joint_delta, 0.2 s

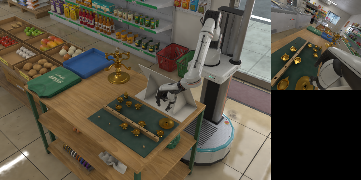R joints -20 39 86 -66 82 111, 695 63 972, 16 -4 -99, -2 -100 4, 24, tips 21 35 177, 21 99 178, 9 62 105, -14 57 94, -30 56 84. Torso joints 585. Base. Camera 1700 793 2041, -57 -55 -61, -69 73 -1

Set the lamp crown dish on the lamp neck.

R474532494515509531499t500499500i500499500m500500500r500500499l500500500 B500500500
